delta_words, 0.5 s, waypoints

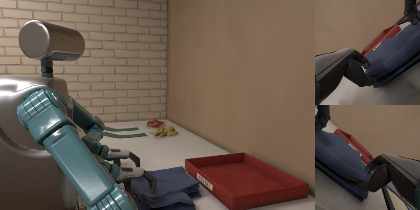R -44 448 898, 43 89 14, 84 -46 28, 42, tips 15 18 124, 21 75 125, 4 75 125. L -111 449 1092, 43 89 15, -84 45 -29, 42, tips 15 -18 124, 21 -75 125, 4 -75 125. Base. Camera 520, 0 14 99, 100 -1 0

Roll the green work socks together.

R right 7 up 1 near 24 tipnear 1 tipleft 4 close 2t500501500i500499500m500499500 L left 9 up 1 away 24 tipnear 1 tipleft 4 close 1t500499500i500500500m500500500 B500500500
